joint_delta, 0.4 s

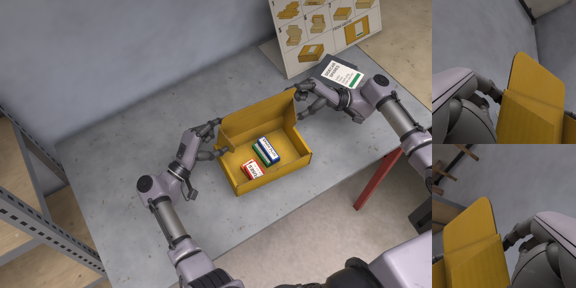R joints 22 7 68 114 -69 -65, 565 -56 170, 9 96 -26, 54 17 82, 49, tips 15 2 125, 24 90 125, 5 43 74, -11 40 66, -27 38 59. L joints 20 18 68 126 -70 -67, 558 152 170, 15 -95 -26, -54 14 -83, 49, tips 15 -2 124, 24 -89 126, 5 -44 74, -11 -40 66, -27 -38 59. Torso joints 519. Base. Camera 52 306 1028, 49 -13 -86, -38 -92 -8

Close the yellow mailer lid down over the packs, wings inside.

R519502428559424370499t501501499i500500500m500500500r500500500l500500500 L526493421542410385499t501499500i500500500m500500500r500500500l500500500 B500500500
